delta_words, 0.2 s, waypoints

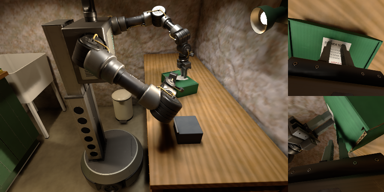R 204 492 950, 38 19 91, -24 96 -10, 14. L 281 505 999, 13 99 5, 36 0 -93, 26. Base. Camera 598, -1 56 83, 100 2 0

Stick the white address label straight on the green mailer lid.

R left 5 up 20 near 56 tipaway 2 ccw 6 tipright 2 open 15 L left 3 up 7 near 1 cw 1
